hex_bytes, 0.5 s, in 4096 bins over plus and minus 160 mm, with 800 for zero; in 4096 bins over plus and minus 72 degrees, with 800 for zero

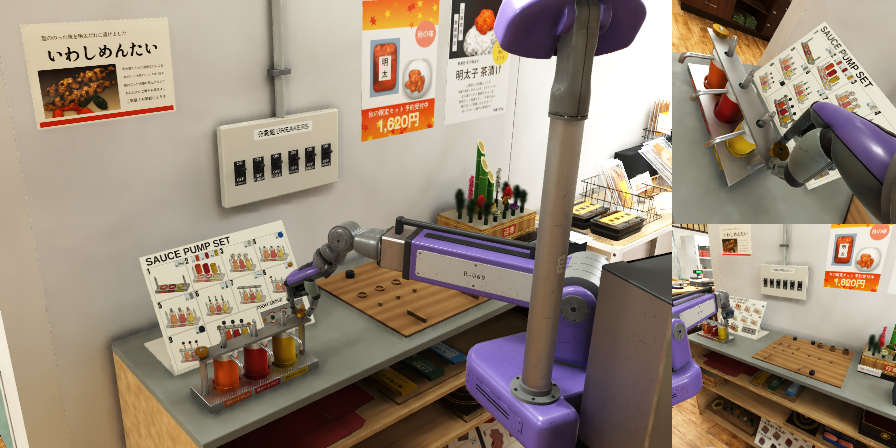R -90 779 1441, 0 100 0, -95 0 31, 6, tips 15 27 122, 16 65 123, 7 33 70, -8 29 64, -17 31 56. Base. Camera 925, 0 36 93, 100 0 0

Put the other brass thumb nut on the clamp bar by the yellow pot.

7FF80D80F809805BCBFFF800800800800800800800800800800800800800800800800800800
